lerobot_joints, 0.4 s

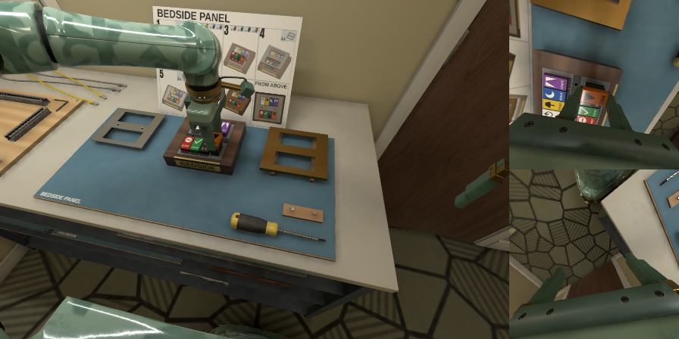R joints 130 75 -114 128 -115 109 -141, 378 -329 164, 0 1 -100, 40 92 1, 110. L joints 111 37 -111 94 125 -90 172, 525 194 90, 0 0 -100, -100 -2 0, 44. Torso joints 295. Base. Head 12 52. Camera 157 16 473, 60 13 -79, 21 -98 0
{"right_j1.pos": 129.7, "right_j2.pos": 75.3, "right_j3.pos": -113.9, "right_j4.pos": 127.7, "right_j5.pos": -115.2, "right_j6.pos": 108.9, "right_j7.pos": -140.8, "right_grip.pos": 100, "left_j1.pos": 110.7, "left_j2.pos": 36.7, "left_j3.pos": -111.1, "left_j4.pos": 94.5, "left_j5.pos": 124.9, "left_j6.pos": -89.8, "left_j7.pos": 172.3, "left_grip.pos": 40, "t1.pos": 294.8, "forward.pos": 0.0, "left.pos": 0.0, "turn_left.pos": 0.0, "pan.pos": 11.9, "tilt.pos": 52.0}

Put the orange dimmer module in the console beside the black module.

{"right_j1.pos": 129.7, "right_j2.pos": 75.3, "right_j3.pos": -113.9, "right_j4.pos": 127.7, "right_j5.pos": -115.2, "right_j6.pos": 108.9, "right_j7.pos": -140.9, "right_grip.pos": 100, "left_j1.pos": 107.5, "left_j2.pos": 36.4, "left_j3.pos": -111.4, "left_j4.pos": 93.8, "left_j5.pos": 121.3, "left_j6.pos": -87.0, "left_j7.pos": 171.5, "left_grip.pos": 33, "t1.pos": 294.9, "forward.pos": 0.0, "left.pos": -0.1, "turn_left.pos": 0.0, "pan.pos": 11.9, "tilt.pos": 52.0}
